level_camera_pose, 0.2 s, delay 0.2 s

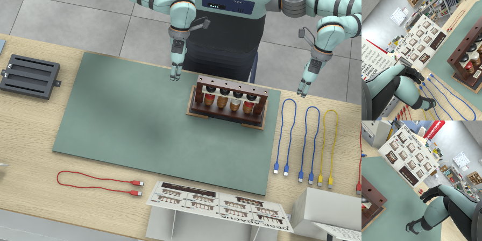R 38 1477 830, 0 100 -1, -20 -1 -98, 62, tips 13 2 105, 17 77 105, 4 76 105. L 435 1494 785, 0 100 0, 35 0 94, 49, tips 13 -9 105, 18 -70 105, 3 -70 106. Base. Camera 2583, 3 92 40, 100 -3 0
R509869458500600499480499402062t500500500i500500500m500500500 L609874446500600500535500594049t500500500i500500500m500500500 B500500500

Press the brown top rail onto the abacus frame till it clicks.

R501866459499600499479499402062
